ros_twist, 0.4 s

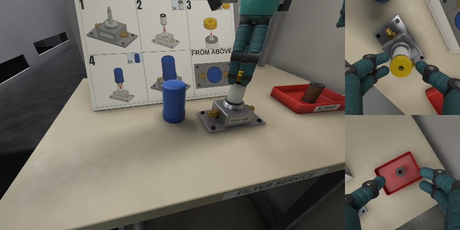R 553 -394 201, 38 -11 -92, -28 -96 0, 52, tips 0 -35 145, 12 34 147, -12 34 146. L 490 -137 115, 1 0 -100, 91 -42 1, 39, tips 0 29 145, 12 -28 147, -12 -28 146. Base. Head 0 35. Camera 196 0 219, 82 0 -58, 0 -100 0

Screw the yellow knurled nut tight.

right_twist: {linear: {x: 0.000, y: 0.000, z: 0.000}, angular: {x: 0.00, y: 0.00, z: 0.00}}
right_gripper: {position: 0.052}
right_thumb: {thumb_x: 0.000, thumb_y: 0.000, thumb_z: 0.000}
right_index: {index_x: 0.000, index_y: 0.000, index_z: 0.000}
right_middle: {middle_x: 0.000, middle_y: 0.000, middle_z: 0.000}
left_twist: {linear: {x: 0.000, y: 0.001, z: 0.000}, angular: {x: 0.00, y: 0.01, z: 2.06}}
left_gripper: {position: 0.039}
left_thumb: {thumb_x: 0.000, thumb_y: 0.000, thumb_z: 0.000}
left_index: {index_x: 0.000, index_y: 0.000, index_z: 0.000}
left_middle: {middle_x: 0.000, middle_y: 0.000, middle_z: 0.000}
cmd_vel: {linear: {x: 0.000, y: 0.000}, angular: {z: 0.000}}
head: {pan: 0.00, tilt: 0.00}
